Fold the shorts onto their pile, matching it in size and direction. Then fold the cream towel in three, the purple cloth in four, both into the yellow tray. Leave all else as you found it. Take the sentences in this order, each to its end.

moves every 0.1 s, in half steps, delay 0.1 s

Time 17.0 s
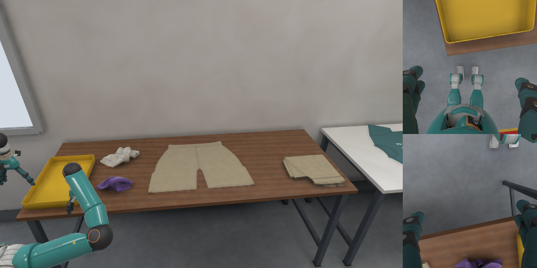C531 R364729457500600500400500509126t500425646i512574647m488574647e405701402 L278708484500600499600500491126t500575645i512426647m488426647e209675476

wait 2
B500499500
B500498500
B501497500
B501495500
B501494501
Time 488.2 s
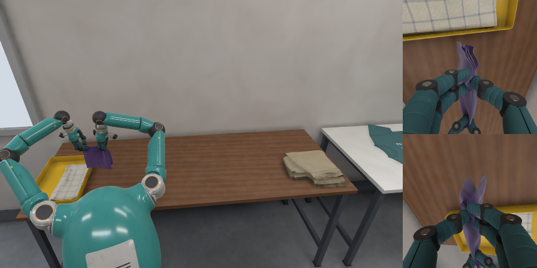C531 R354709556484596525493524403000t500492645i512504646m488503647e432680558 L326709557518596523499477597000t500508645i512494645m488495647e277673483

B512526538
B510521531
B508515524
B505509515
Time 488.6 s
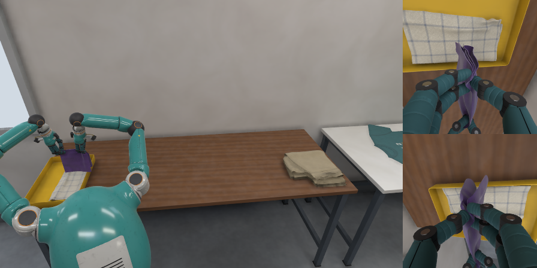C531 R327709550481596523505524403000t500492645i512504646m488503647e404680562 L299709548515596525487477596000t500508645i512494645m488495647e259673468

hold
hold
hold
hold
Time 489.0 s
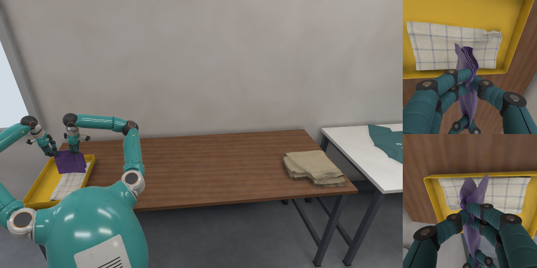C531 R322709549480596522507524403000t500492645i512504646m488503647e399680562 L294709546514596526485477596000t500508645i512494645m488495647e256673465

L497500500500498500500
hold
L500500500
hold
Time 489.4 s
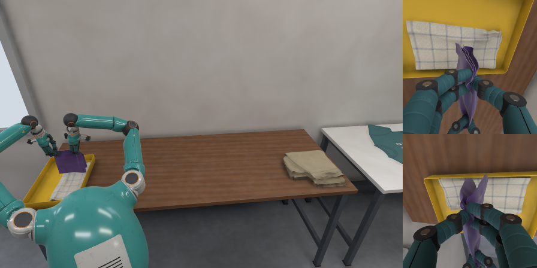C531 R322709549480596522507524403000t500492645i512504646m488503647e399680562 L294709546514596526484477596000t500508645i512494645m488495647e256673465

hold
R489500515 L489500515
R480502528 L479502529
R477504534500502500500 L475504534500502500500
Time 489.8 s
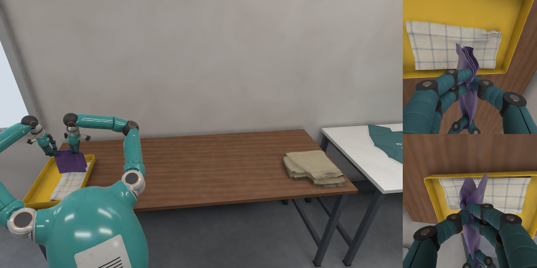C531 R321709550480595522507524403000t500492645i512504646m488503647e398681562 L293709547514596526484477596000t500508645i512494645m488495647e256673466

R477504534 L476504532
R479504532 L477504531
R483506530 L480506531
R484508529500502500500 L480508531
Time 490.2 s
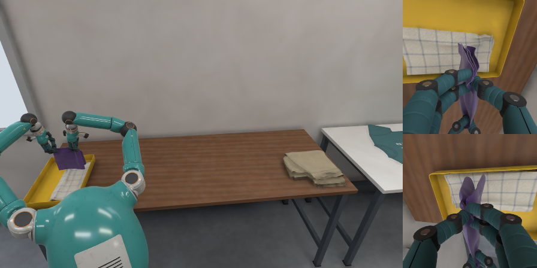C531 R316710557480596522507524403000t500492645i512504646m488503647e395682562 L288710554514596525485477596000t500508645i512494645m488495647e258675471

R486510530 L481508529
R486512530 L484510529500502500500
R489512530497500500500 L487514529497502500500
R490516529496500499500 L488518527
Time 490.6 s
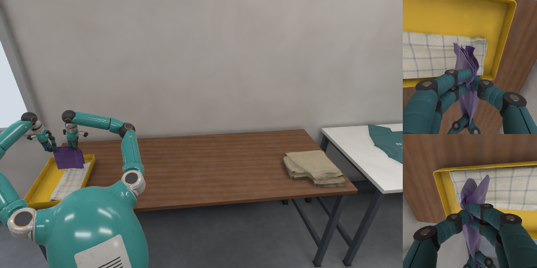C531 R313712563481596522506523403000t500492645i512504646m488503647e393684563 L285712561515596525486477596000t500508645i512494645m488495647e261677476

R491522527496500499500 L488522527496500502500
R491528527497498500500e500512506 L487526526494500500500
R493530526497498500500 L490530526496500499500
R495534526496500499500 L492532523497500500500
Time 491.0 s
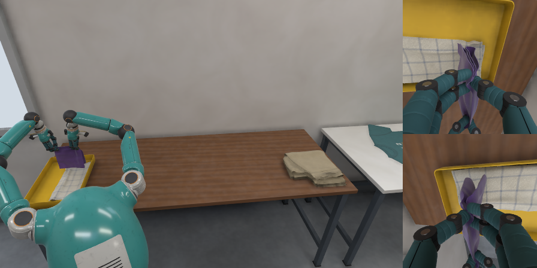C531 R311717569481596518507520402000t500492645i512504646m488503647e392687564 L283717567515597521487480597000t500508645i512494645m488495647e265680483

R495534523496500499500 L494532521497500500500
R499520516497500500500 L495520514497500500500
R500506506
hold
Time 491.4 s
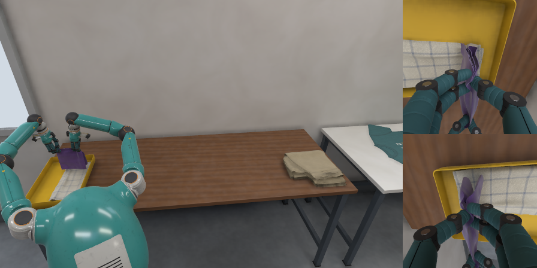C531 R310723574481597515507517402000t500492645i512504646m488503647e392691565 L281723571516597519487483598000t500508645i512494645m488495647e268684487

hold
R501500501
hold
hold
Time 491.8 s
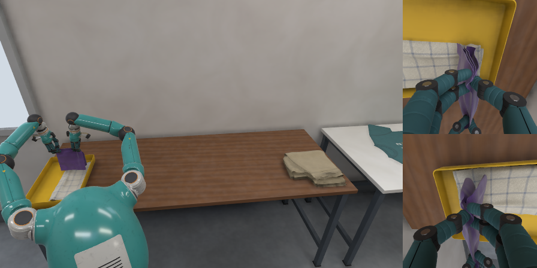C531 R309723574481597515507517402000t500492645i512504646m488503647e391691565 L281723571515597519487483598000t500508645i512494645m488495647e268684487

hold
hold
hold
hold
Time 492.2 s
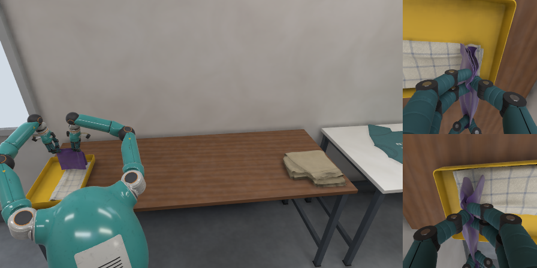C531 R309723574481597515507517402000t500492645i512504646m488503647e391691565 L281723571515597519487483598000t500508645i512494645m488495647e268684487

hold
hold
hold
R503508494503500500500 L500508494503500500500
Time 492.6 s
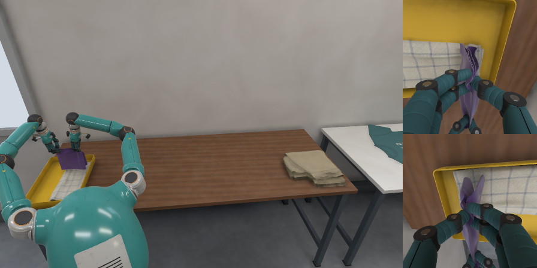C531 R309723574481597515507517402000t500492645i512504646m488503647e391691565 L281723571515597519487483598000t500508645i512494645m488495647e268684487

R504516490 L501516490504500501500
R504518487504502501500 L502518486504498501500
R504518487504502501500 L501516484504498501500
R502518486506502500500 L502516483506498500500
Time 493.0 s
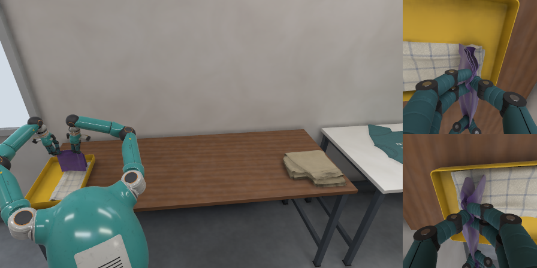C531 R310726572481597518507519402000t500492645i512504646m488503647e393692566 L282726569515597521487481597000t500508645i512494645m488495647e264685484

R502516483 L501514482
R503512481504500501500 L502512480504500501500
R503512481504500501500 L502512480506500500500
R503512479506502500500 L502512477506498500500
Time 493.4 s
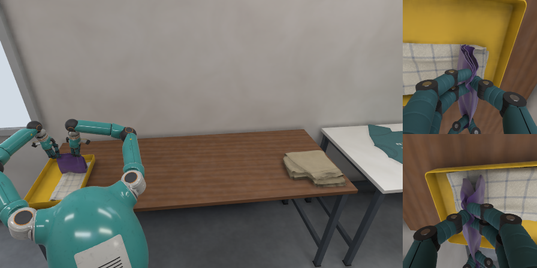C531 R310729569481596521506523403000t500492645i512504646m488503647e393693566 L282729566514596524486478596000t500508645i512494645m488495647e259685479

R502512477 L502512477504498501500e482494470
R503510479504502501500e501494499 L502510477504500501500
R505512480504500501500 L503510479506500500500
R503510479506500500500 L503512479
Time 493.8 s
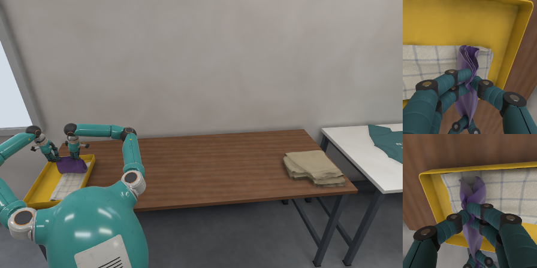C531 R311732564481595524505526404000t500492645i512504646m488503647e393693566 L282732561513595528486474596000t500508645i512494645m488495647e254685473

R502514480 L502512477503498500500
R502514480504502501500 L501512479506498500500
R503514481504502501500 L502512480506500500500
R502512480506500500500 L502514480506500500500
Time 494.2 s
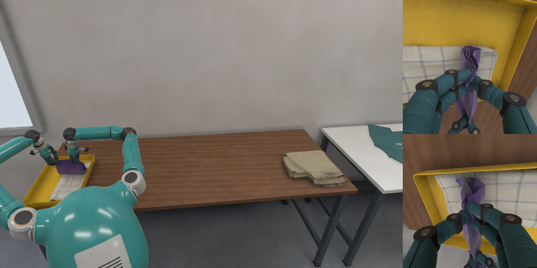C531 R311735560480594528504529405000t500492645i512504646m488503647e393693566 L283734557513594531485471594000t500508645i512494645m488495647e251685468

R502514480 L502514480504498501500
R502514480504500501500 L503514479504498501500
R503514481504502501500 L503512479504500501500
R503514481506502500500 L502514480504500498500
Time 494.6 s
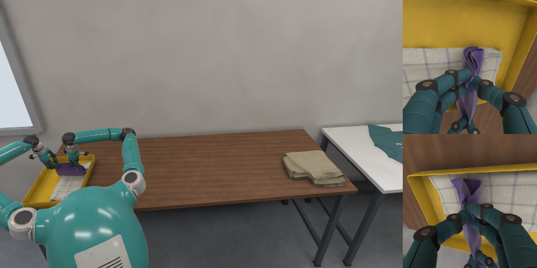C531 R311738556480593531504533406000t500492645i512504646m488503647e392694566 L283738553512593535485467593000t500508645i512494645m488495647e248686463

R503514481 L501514482504498498500
R502514480503500500500 L501514482504498501500
R502514483504500501500 L503514481504500501500
R501508490 L502508489
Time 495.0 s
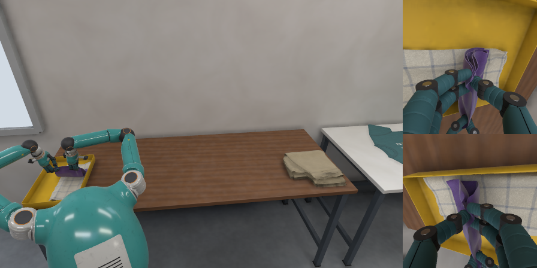C531 R312741552480592534503536407000t500492645i512504646m488503647e390694566 L284741549512592538484464592000t500508645i512494645m488495647e245687459

hold
hold
L500500500
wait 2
R501500501
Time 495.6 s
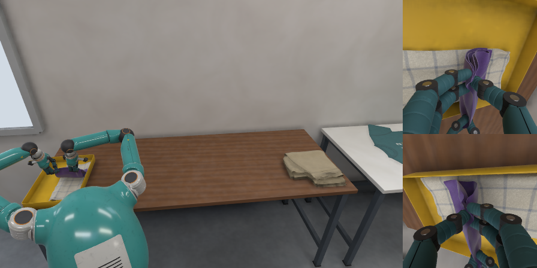C531 R312742550480591536503537407000t500492645i512504646m488503647e390694566 L284742547512591539484463591000t500508645i512494645m488495647e244688457

hold
R503500500
hold
hold
R500500500
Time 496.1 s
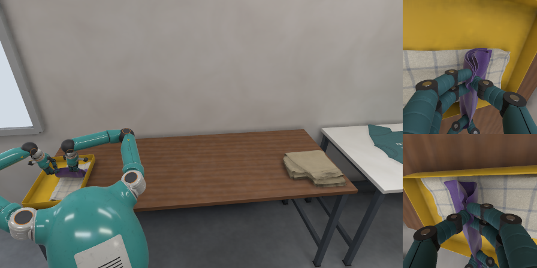C531 R312742550479591536503537407000t500492645i512504646m488503647e390694566 L284742547512591539484463592000t500508645i512494645m488495647e244688457

R500502497501502499500 L499502499
R501508490 L500508492503498500500
R501514487503500500500 L499514486
R501516484506500500500 L501516484504500501500
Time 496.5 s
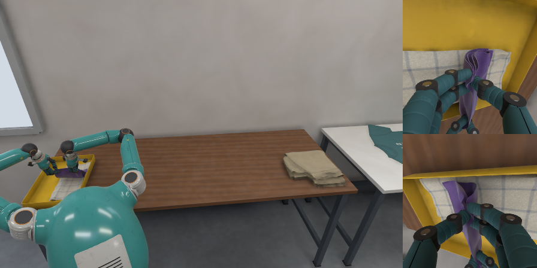C531 R312743549480591537503538407000t500492645i512504646m488503647e389694565 L284743546512591540483462591000t500508645i512494645m488495647e244688456

R501518484 L502516486504500501500
R501516487503502500500 L501516487506498500500
R501518487503502500500 L501516487
R501518487506502500500e488498495 L501516487503500500500
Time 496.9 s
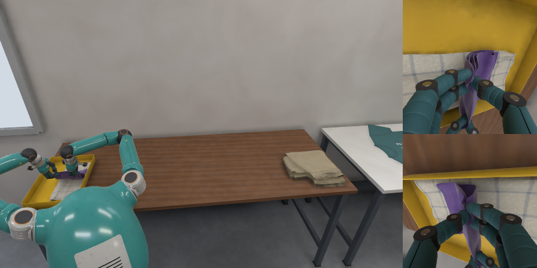C531 R313746546480590540502541409000t500492645i512504646m488503647e387696565 L284746543511589543483459590000t500508645i512494645m488495647e242689453

R501516487 L501516487503500500500e497500486
R501516487503500500500 L501518487503498500500
R502518489503500500500 L502518489504498501500
R501520490503500500500 L501520490
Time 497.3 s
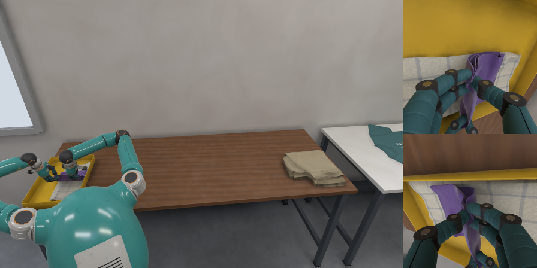C531 R313750543481589542501543410000t500492645i512504646m488503647e384696564 L285750540511588545483457588000t500508645i512494645m488495647e241690450

R501518490503500500500 L500518492503500500500
R501518490503500500500 L501518490503500500500
R501520490 L501520490503500500500
R502520491501502501500 L500520492
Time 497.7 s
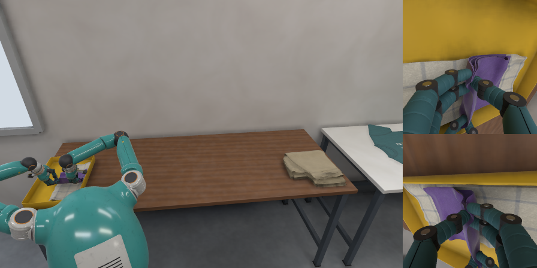C531 R313754541481588544501545411000t500492645i512504646m488503647e382698564 L285754538510587547483455587000t500508645i512494645m488495647e240692448

R501516493 L501516493
R500508497503500500500 L500508497503500500500
L500502500
R500500500 L500500500500500500500
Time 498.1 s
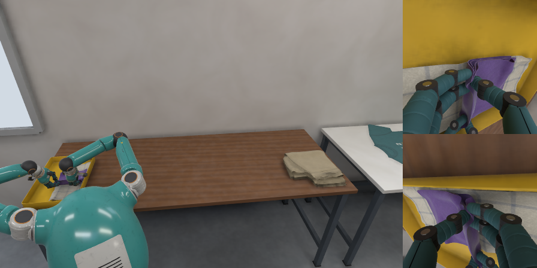C531 R313757540481587546501547412000t500492645i512504646m488503647e380699563 L285757537511587549483453587000t500508645i512494645m488495647e239693447

hold
R501500499497500500500t500522487i500485492m500481489 L500498500497500500500t500478487i500514493m500519490
R501500496492498500500t500507494i500499497m500496495 L500498497493500499500t500493494i500501497m500504495
R501498496487498499500t500487499i500516500m500516499 L501500496490502499500t500512499i500485500m500485499
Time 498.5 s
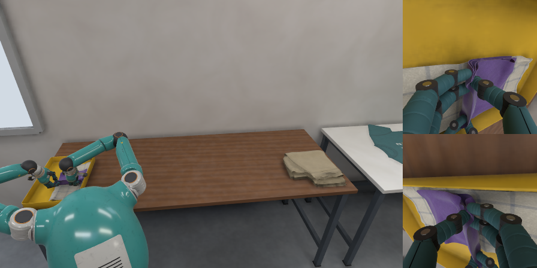C531 R313757540480587544501545411000t500492645i512504646m488503647e380699563 L285757537511588547483455588000t500508645i512494645m488495647e239693447

R500498497487498499500t500479501i500521501m500518500 L500500494487502499500t500521501i500478502m500478500
R500500497487498499500t500477502i500523501m500524500 L500498494487502499500t500523502i500479502m500477501
R501500496487498499500t500488501i500513501m500515500 L501498496487502499500t500512501i500488501m500487501
R501500496487498499500t500496500i500505500m500508500 L501500496487502499500i500496500m500496500
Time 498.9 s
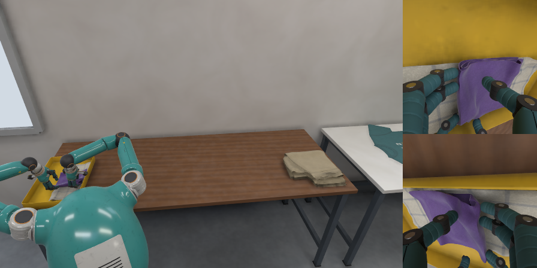C531 R313757539480592535503536407036t500472645i512526646m488524646e383700565 L285757536512591539484463591038t500528646i512473647m488474646e240692449

R501498496487496499500 L500500494487502499500
R501498496487496499500 L498500496487502499500t500499500
R501500496489498498500 L501498496487502499500
R500500497489498498500 L501498496486502498500
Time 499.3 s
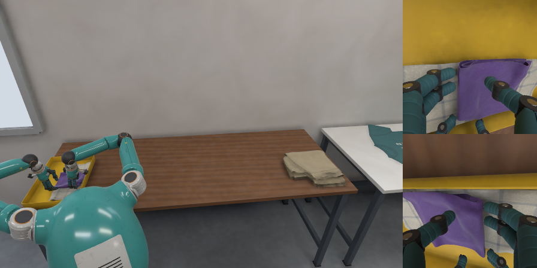C531 R313757538480595526505528404041t500470645i512528646m488528646e386702566 L285757535513595530485472595041t500529645i512472647m488472647e241692452

R500500494487498499500 L500500494486502498500e506492514
R500500494487498499500 L501500496487502499500
R501500496487498499500 L501500496487502499500
R500500497487498499500 L500500494487502499500
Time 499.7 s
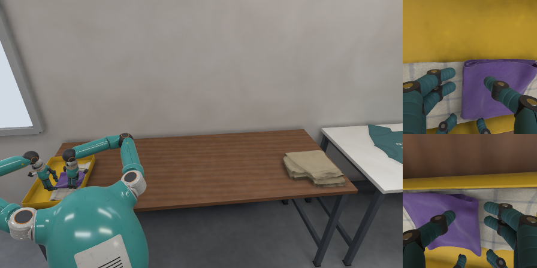C531 R313757536481597517507518402041t500470645i512528646m488528646e387703567 L285756533515597520486482597040t500529645i512472647m488472647e243690455

R500500497487498499500 L501500496489502498500
R501500496490498499500 L501498496490502499500
R500500497494498500500
hold
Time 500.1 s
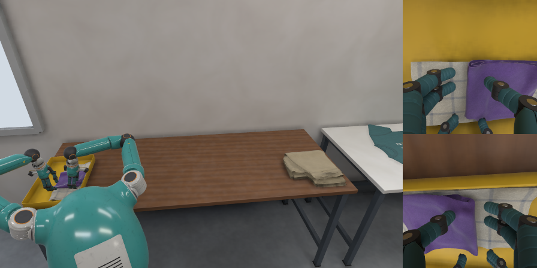C531 R314757535481598509508510401041t500470645i512528646m488528646e389705568 L286756532516598512488490599040t500529645i512472647m488472647e244690458

hold
R503470500t500496500i500504500m500504500 L497474500t500504500i500497500m500497500
R506442497501500499500t500488500i500513500m500512500 L496446499501500499500t500512500i500489500m500488500
R507432495t500480500i500520500m500520500e502456491 L493434496t500520500i500481500m500480500
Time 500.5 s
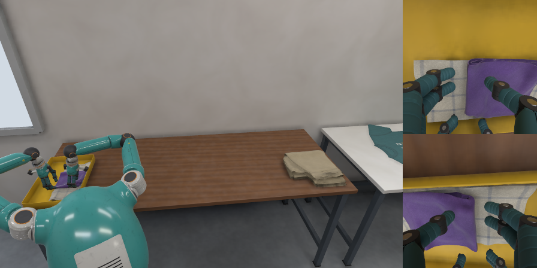C531 R314752535481598508508510401045t500468645i512530646m488530646e389704568 L285752532516598512488490599044t500531645i512470647m488470647e244690458

R510436495500502497500t500480500i500521500m500521500 L491438492500502500500t500521500i500479500m500479500
R514438494498506496500m500514500 L488440489499508504500
R518438489497512492500 L488440484498514509500e508472488
R523440483497516489500 L483440474498516511500e508470483
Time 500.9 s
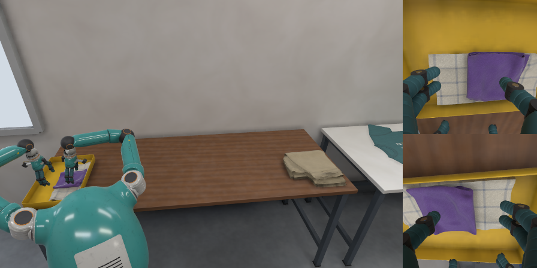C531 R316739534484598508506509401087t500447646i512552647m488552647e390696566 L283739530515598511492490599087t500553646i512449647m488449647e244686455

R530442479498516487500 L479440464498516511500
R536444479498518487500 L478444456498518511500
R540448480498518487500e511452483 L481450453498518511500
R542458484498516487500e522446482 L487460452498516511500
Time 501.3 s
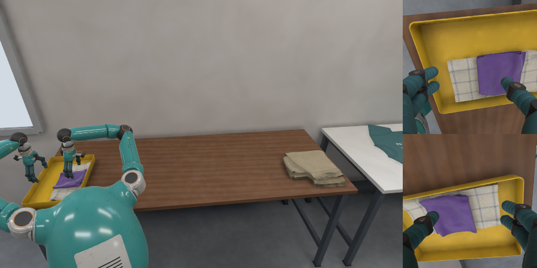C531 R324726529494599508493508401089t500446645i512553647m488553647e389687563 L278726522508599509506491599089t500554646i512447647m488448647e245680450

R545466487497516489500e525458488 L492468452498518511500
R545478492495516493500 L500478456496516507500
R548486498497516497500 L504486457496514504500
R554490501496514499500 L505490459494514503500
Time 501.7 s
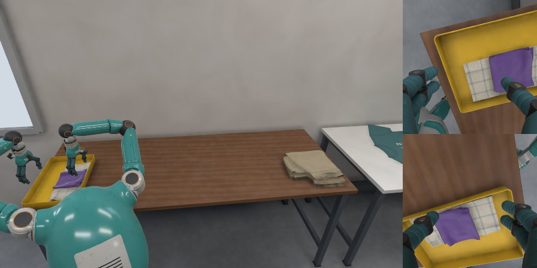C531 R333720527501600506482506402089t500446645i512553647m488553647e395679561 L277720512502600507518493598090t500554646i512447647m488448647e245679443

R558490499496514502500 L505490456496514502500
R561492502496514502500 L505490456496514502500
R565492503496514499500 L504492455496514502500
R570494504496514499500e571498503 L505496453494514500500
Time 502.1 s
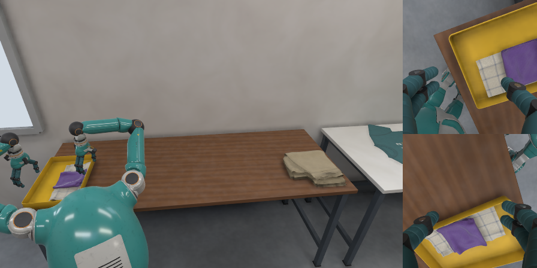C531 R346718527500600504471503404089t500446645i512553647m488553647e406678563 L278718502501600504529496596090t500554646i512447647m488448647e244679437

R571494505497514500500 L508496453494514500500
R572496507496514502500 L508496453496514502500
R571498508496512502500 L505498456496512502500
R545500504499508499500 L502500472497508500500
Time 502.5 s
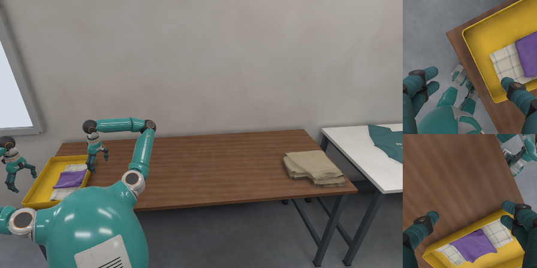C531 R362717528500600501461500408089t500446645i512553647m488553647e423679563 L279717492500600501539499592090t500554646i512447647m488448647e243680430

R516500501
hold
R499500501499500499500
hold
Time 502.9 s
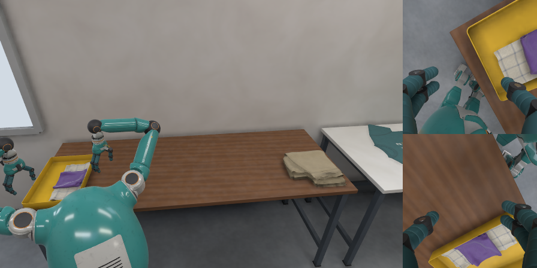C531 R366716528500600500459500409089t500446645i512553647m488553647e429680562 L279717489500600500541500591090t500554646i512447647m488448647e242681428

hold
L500500500
hold
hold
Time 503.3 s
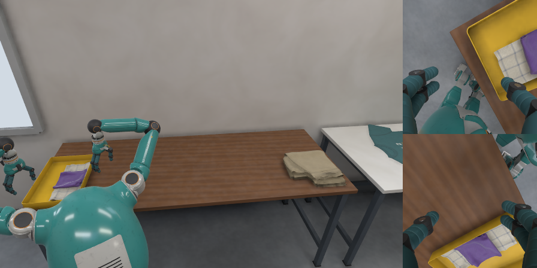C531 R366716528501600500459500409089t500446645i512553647m488553647e429680562 L279717489500600500541500591090t500554646i512447647m488448647e242681428

hold
hold
hold
hold
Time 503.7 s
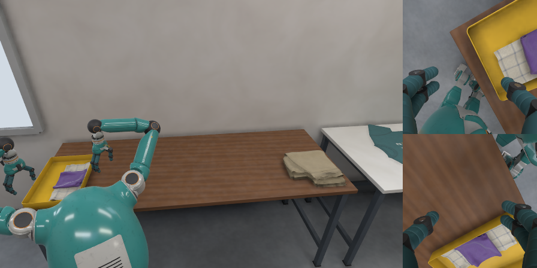C531 R366716528501600500459500409089t500446645i512553647m488553647e429680562 L279717489500600500541500591090t500554646i512447647m488448647e242681428

done
